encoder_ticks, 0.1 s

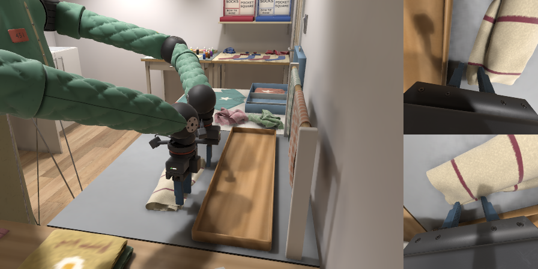R joints 88 55 -112 104 -98 67 -118, 737 -338 23, 0 0 -100, 19 98 0, 47. L joints 74 13 -93 85 -106 82 -22, 764 -143 21, 0 0 -100, -99 10 0, 32. Torso joints 716. Base. Camera 875 -1063 494, -11 92 -38, 99 12 -1
3049,2674,769,3231,934,2807,704,47,2885,2193,994,3020,841,2982,1801,32,716,0,0,2048

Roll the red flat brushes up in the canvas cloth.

3043,2672,769,3228,930,2802,704,44,2882,2193,992,3019,838,2978,1801,32,716,0,0,2048
